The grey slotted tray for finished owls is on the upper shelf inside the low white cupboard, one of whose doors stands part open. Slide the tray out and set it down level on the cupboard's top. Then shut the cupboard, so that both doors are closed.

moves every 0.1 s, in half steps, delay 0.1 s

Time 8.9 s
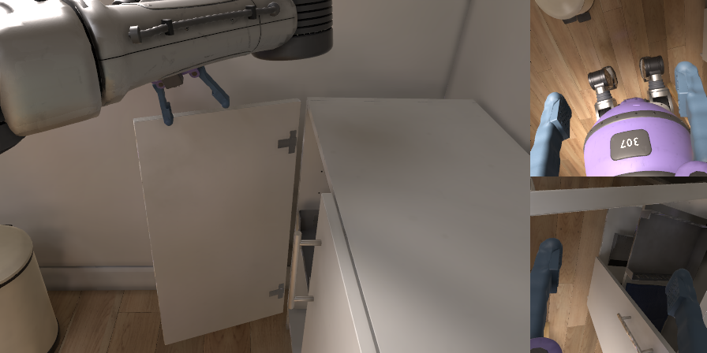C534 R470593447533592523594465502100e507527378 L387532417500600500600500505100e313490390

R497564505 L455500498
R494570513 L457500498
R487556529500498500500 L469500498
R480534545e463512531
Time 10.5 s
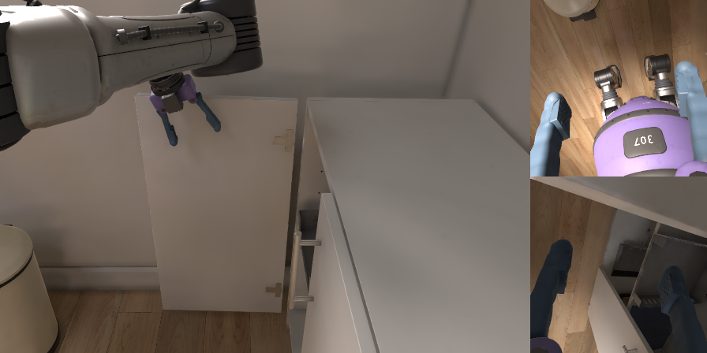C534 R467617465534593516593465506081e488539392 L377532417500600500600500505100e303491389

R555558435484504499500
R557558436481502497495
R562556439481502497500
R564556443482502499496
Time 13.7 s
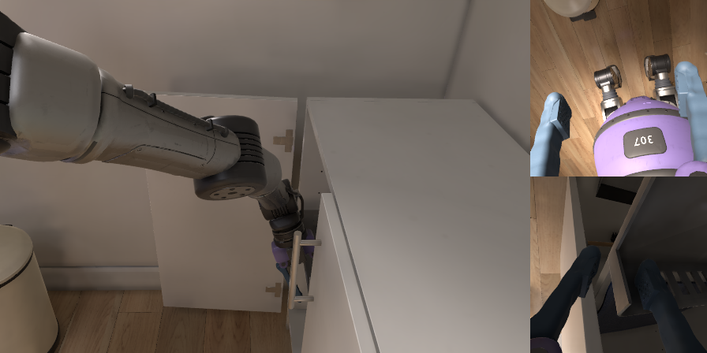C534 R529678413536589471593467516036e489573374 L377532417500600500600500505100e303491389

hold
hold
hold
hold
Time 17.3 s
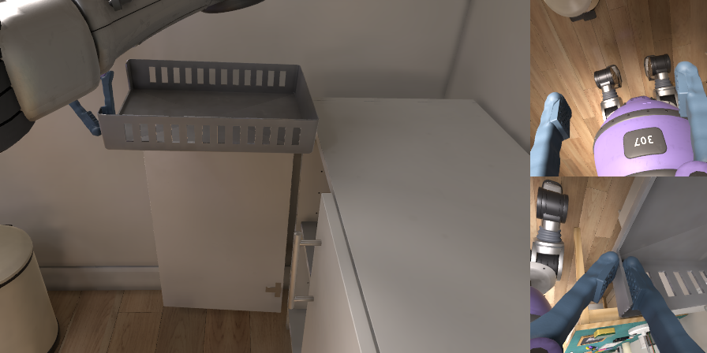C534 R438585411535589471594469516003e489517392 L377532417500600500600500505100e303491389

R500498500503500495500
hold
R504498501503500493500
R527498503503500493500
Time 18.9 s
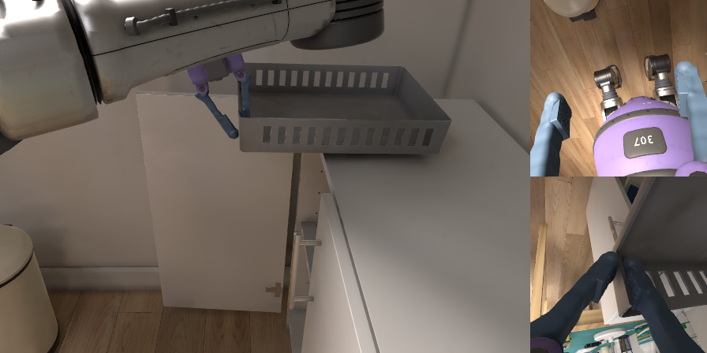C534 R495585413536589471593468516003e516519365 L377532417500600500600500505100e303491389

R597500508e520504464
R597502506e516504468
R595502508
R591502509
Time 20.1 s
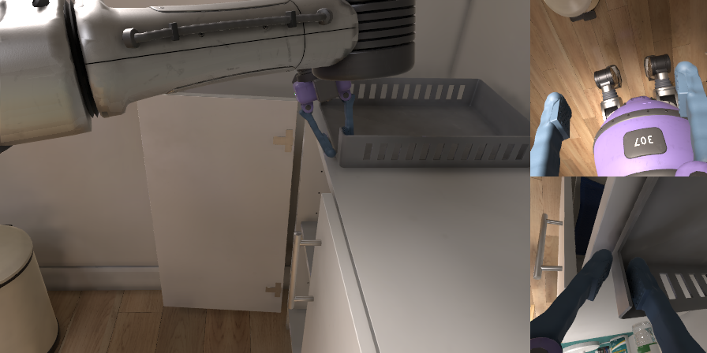C534 R534593415534590471594469516027e522523354 L377532417500600500600500505100e303491389

hold
R498498500
hold
hold
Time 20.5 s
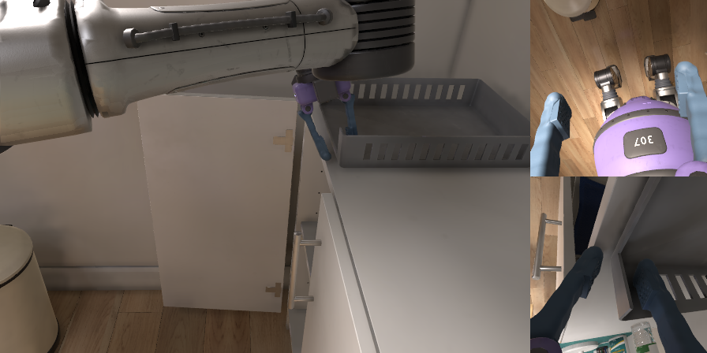C534 R534593415534589471594469516032e522523354 L377532417500600500600500505100e303491389

hold
R496474509
R488448521
R481436530502500502500
R477438537504500501497e486476525
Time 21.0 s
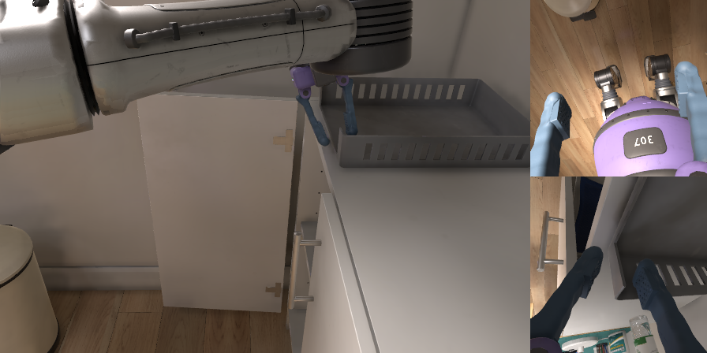C534 R532586419534590472594469516032e522522355 L377532417500600500600500505100e303491389

R465460551509502504500
R452484566516502507493
R441502576520500508500
R435508584524500510496
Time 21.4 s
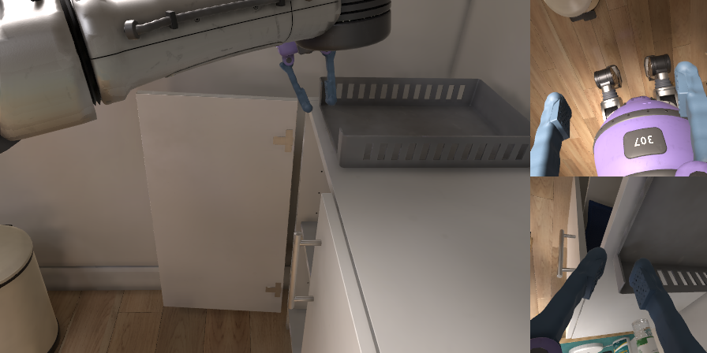C534 R524578431530593480595472513025e518518362 L377532417500600500600500505100e303491389

R433510586524500510500
R433510586524500510496e467500543
R433510586527502511500e467498541
R435510586527502511496e467504539
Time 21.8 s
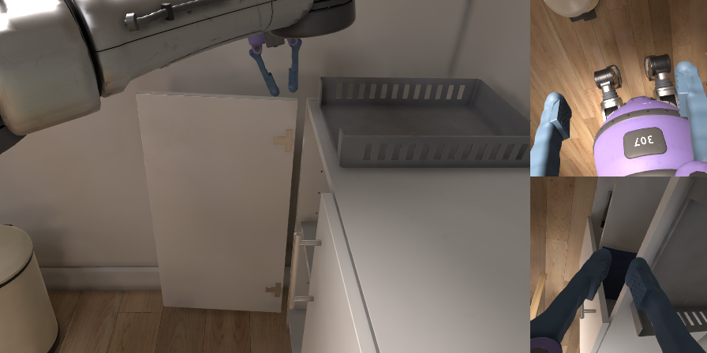C534 R509581451523597497597477508017e511518373 L377532417500600500600500505100e303491389

R435510586527500511500e465506539
R435510586526500509496
R433510586526500509500
R433510586527500511500
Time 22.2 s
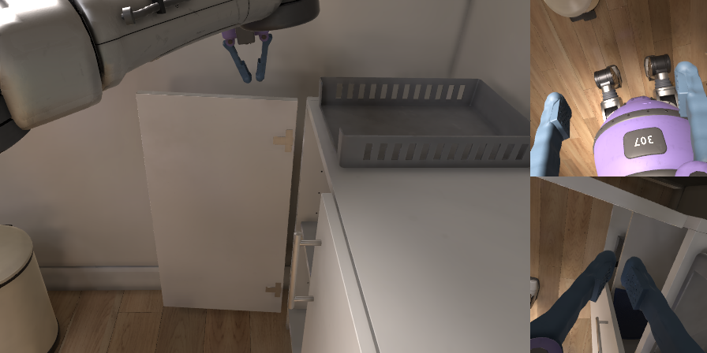C534 R494583470516597516599484503008e502520382 L377532417500600500600500505100e303491389

R435508586527500511500
R435510586526502509492
R437516583524502510500
R443526576524500508500e442524536
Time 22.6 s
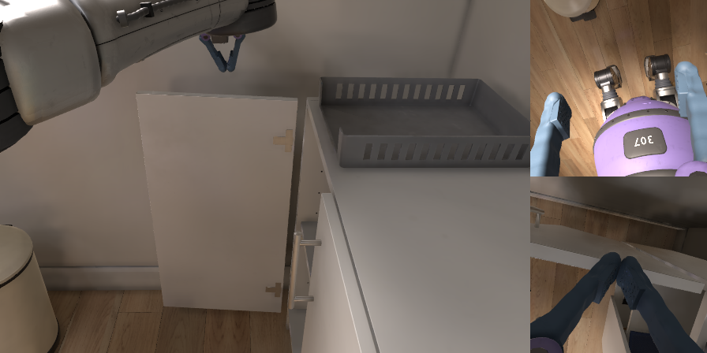C534 R479585489508594534600491499000e491524391 L377532417500600500600500505100e303491389

R458548557520500506500
R475568537513500504500
R489580518
R496580499502502500500
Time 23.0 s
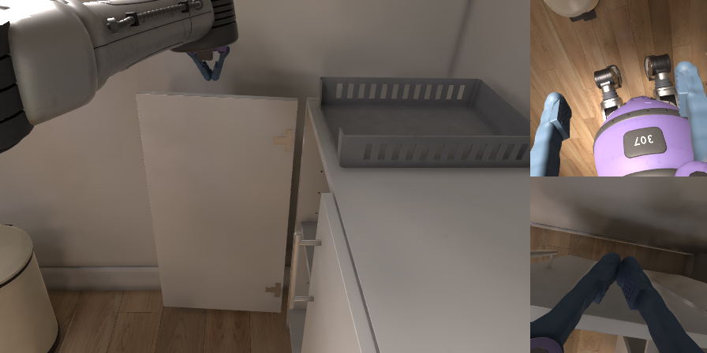C534 R471597500504590544600496498000e479532397 L377532417500600500600500505100e303491389

R497562472498506500500
R498542447494512501500
R498520425492518502500e564474473
R497508409488524500500
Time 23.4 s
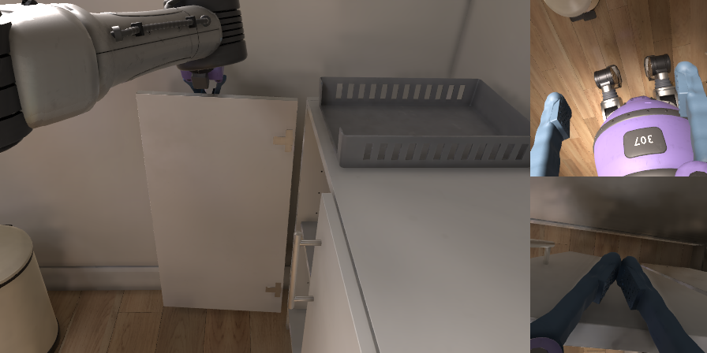C534 R470610493507591542600496492000e482538395 L377532417500600500600500505100e303491389

R502504396485528499500
R511500400487530498500
R520500402485530499500
R529502405485532499500e544478465
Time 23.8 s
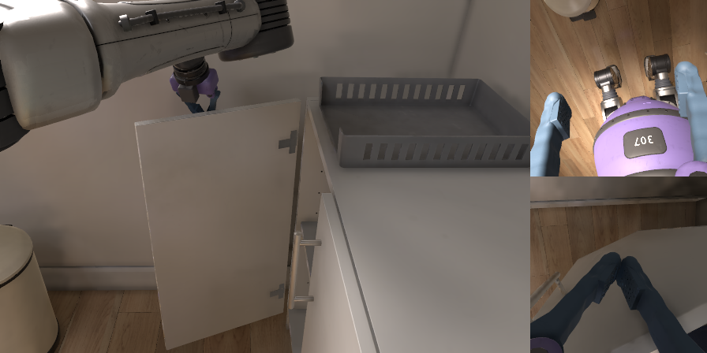C534 R471610471515594531596494471000e496531388 L377532417500600500600500505100e303491389

R540500409487532496500
R549498413487532494500
R558500420489532494500
R565500426489530494500
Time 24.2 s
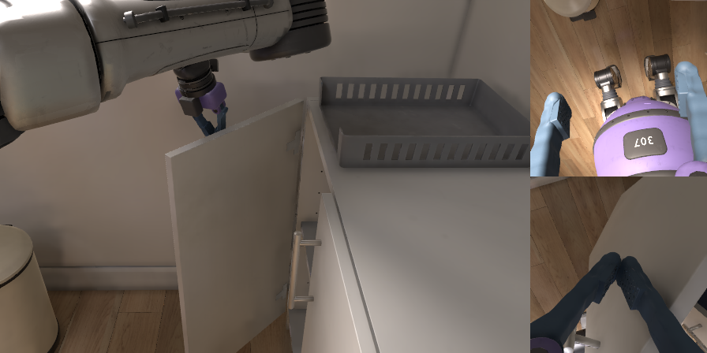C534 R480610450524595517586488450000e506528379 L377532417500600500600500505100e303491389

R568500432489530494500
R570500440490528492500
R571500448492526491500e525494469
R571500458494526491500e519492474
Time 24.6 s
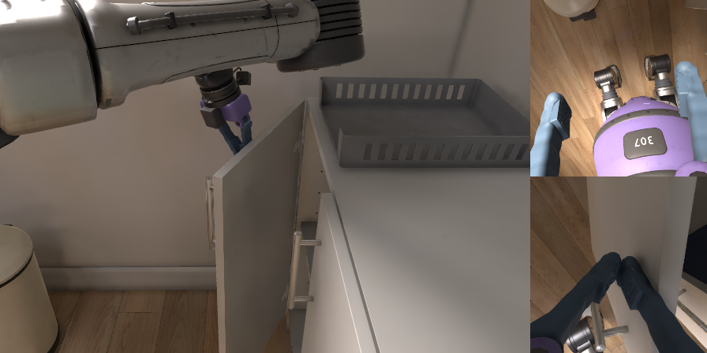C534 R495610436532595505572479434000e514527370 L377532417500600500600500505100e303491389

R565498467494524491500
R560498474494520491500
R554500482495518493500
R546500487497514494500
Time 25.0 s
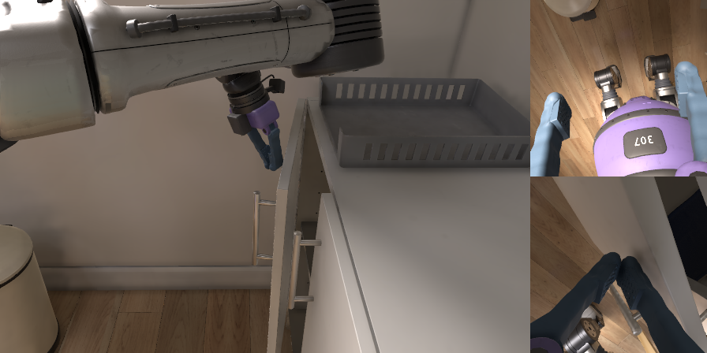C534 R509610429538593495558472423000e517526364 L377532417500600500600500505100e303491389

R539500491499512494500
R533500492497510494500
R528500495497508496500
R524500497499506496500
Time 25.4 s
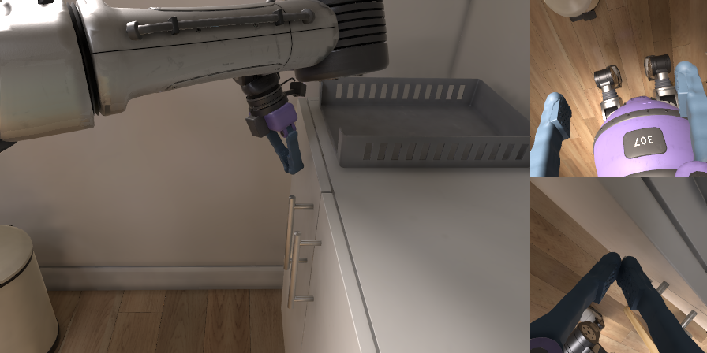C534 R518610426540591490550469419000e518527362 L377532417500600500600500505100e303491389

R516500499
hold
R504500499
hold
R500498500
R477490498
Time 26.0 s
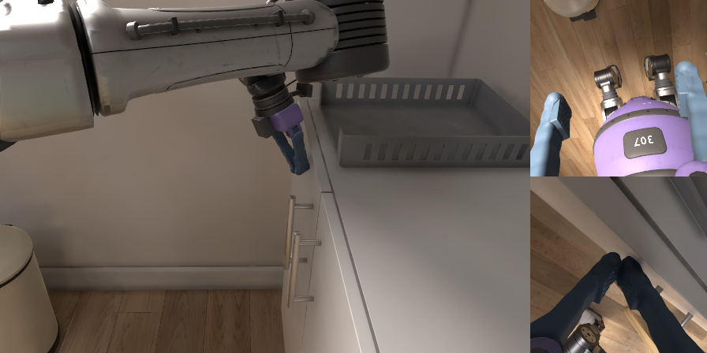C534 R520610426541590489548468418000e518527362 L377532417500600500600500505100e303491389

R451478497500500500524
R428464495e490484514 Le500500500
R416456496500500500540e488482521
R416450496500500500540e486480521
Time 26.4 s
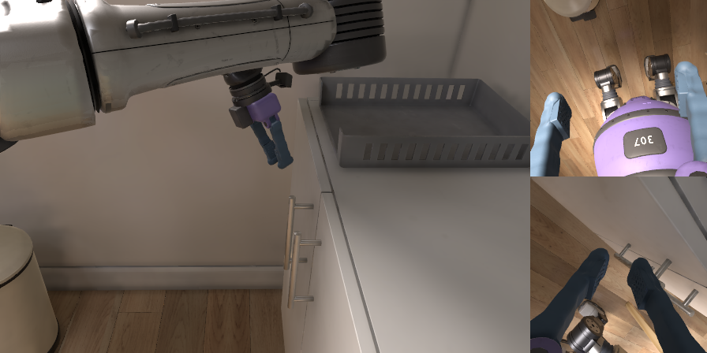C534 R508604425541590489548468418034e517525363 L377532417500600500600500505100e303491389

R424448494498502500540
R438456496498502500540
R455468496500500500519
R477484498
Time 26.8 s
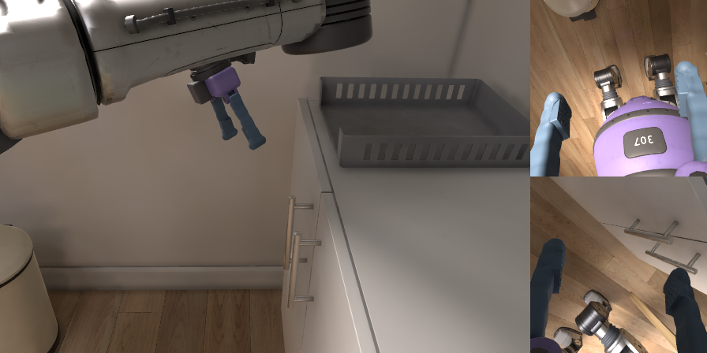C534 R492594425542590489547468418099e515522368 L377532417500600500600500505100e303491389

hold
hold
hold
R500500500
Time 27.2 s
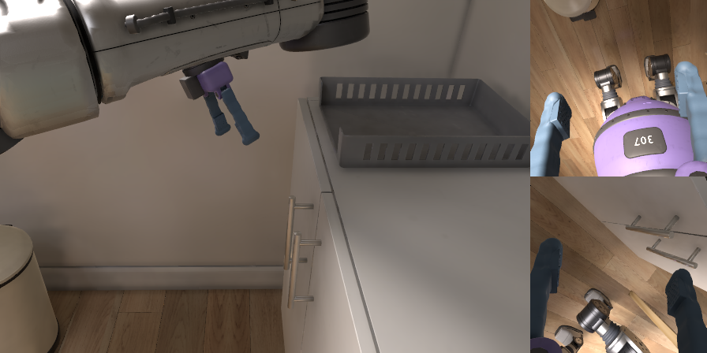C534 R490592424542590489547468418100e514521369 L377532417500600500600500505100e303491389

hold
hold
hold
hold
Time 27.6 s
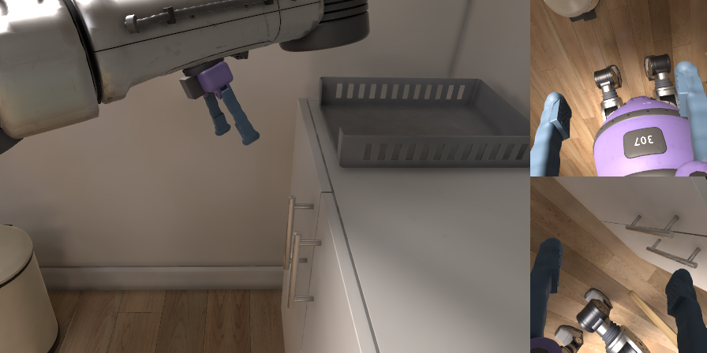C534 R490592424542590489547468418100e514521369 L377532417500600500600500505100e303491389

hold
hold
hold
hold
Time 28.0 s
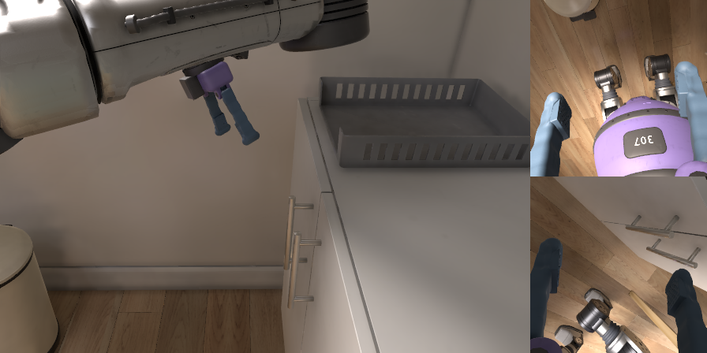C534 R490592424542590489547468418100e514521369 L377532417500600500600500505100e303491389

done
